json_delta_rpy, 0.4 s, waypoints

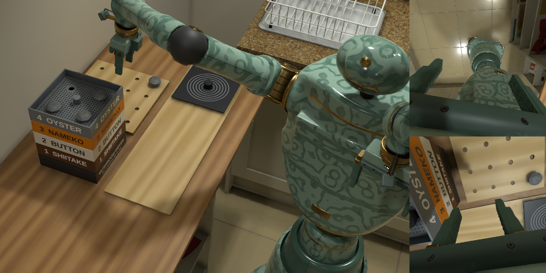R 214 -679 229, 4 -11 -99, -96 -29 -1, 56. L 309 162 377, 0 0 -100, 0 -100 0, 110. Base. Camera 1183 330 1327, -57 -41 -71, -62 78 5

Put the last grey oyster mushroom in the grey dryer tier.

{"right": {"position": {"x": -112.2, "y": -26.5, "z": -95.2}, "rotation": {"roll": -5.2, "pitch": -1.2, "yaw": 0.1}}, "left": {"position": {"x": -0.4, "y": -0.3, "z": 0.1}}, "base": {"forward": 0.0, "left": -0.1, "turn_left": 0.0}}
